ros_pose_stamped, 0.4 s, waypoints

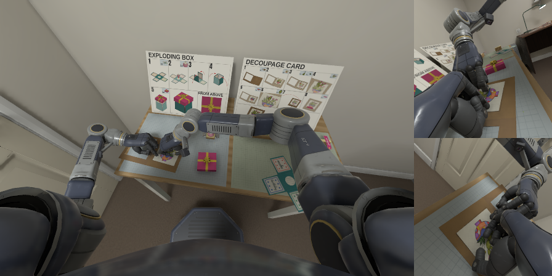R 396 156 8, 0 -4 -100, -5 100 -4, 11, tips 18 28 107, 17 65 108, 7 43 74, -10 41 66, -21 39 60. L 397 238 11, -20 -53 -82, -16 84 -51, 0, tips 21 -44 80, 17 -49 125, 6 -44 74, -10 -40 66, -22 -38 60. Base. Head 0 56. Camera 104 1 581, 56 0 -83, 0 -100 0
right_pose: {position: {x: 0.3959, y: 0.1562, z: 0.0077}, orientation: {x: 0.027, y: -0.999, z: 0.020, w: 0.003}}
right_gripper: {position: 0.0107}
right_thumb: {thumb_x: 0.0180, thumb_y: 0.0282, thumb_z: 0.1070}
right_index: {index_x: 0.0175, index_y: 0.0647, index_z: 0.1078}
right_middle: {middle_x: 0.0065, middle_y: 0.0432, middle_z: 0.0743}
right_ring: {ring_x: -0.0095, ring_y: 0.0407, ring_z: 0.0664}
right_little: {little_x: -0.0215, little_y: 0.0392, little_z: 0.0597}
left_pose: {position: {x: 0.3974, y: 0.2383, z: 0.0107}, orientation: {x: 0.047, y: -0.953, z: 0.275, w: 0.119}}
left_gripper: {position: 0.0000}
left_thumb: {thumb_x: 0.0212, thumb_y: -0.0442, thumb_z: 0.0803}
left_index: {index_x: 0.0171, index_y: -0.0486, index_z: 0.1248}
left_middle: {middle_x: 0.0061, middle_y: -0.0436, middle_z: 0.0741}
left_ring: {ring_x: -0.0098, ring_y: -0.0403, ring_z: 0.0662}
left_little: {little_x: -0.0223, little_y: -0.0383, little_z: 0.0603}
base: {forward: 0.0000, left: 0.0000, turn_left: 0.000}
head: {pan: 0.000, tilt: 0.977}

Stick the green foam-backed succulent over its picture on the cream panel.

right_pose: {position: {x: 0.3981, y: 0.1467, z: 0.0109}, orientation: {x: -0.008, y: -0.995, z: 0.096, w: 0.003}}
right_gripper: {position: 0.0098}
right_thumb: {thumb_x: 0.0179, thumb_y: 0.0287, thumb_z: 0.1070}
right_index: {index_x: 0.0173, index_y: 0.0647, index_z: 0.1077}
right_middle: {middle_x: 0.0063, middle_y: 0.0433, middle_z: 0.0739}
right_ring: {ring_x: -0.0095, ring_y: 0.0407, ring_z: 0.0665}
right_little: {little_x: -0.0210, little_y: 0.0393, little_z: 0.0590}
left_pose: {position: {x: 0.3973, y: 0.2381, z: 0.0094}, orientation: {x: 0.048, y: -0.953, z: 0.274, w: 0.120}}
left_thumb: {thumb_x: 0.0208, thumb_y: -0.0438, thumb_z: 0.0805}
left_index: {index_x: 0.0170, index_y: -0.0481, index_z: 0.1249}
left_middle: {middle_x: 0.0061, middle_y: -0.0437, middle_z: 0.0740}
left_ring: {ring_x: -0.0098, ring_y: -0.0398, ring_z: 0.0662}
left_little: {little_x: -0.0222, little_y: -0.0383, little_z: 0.0602}
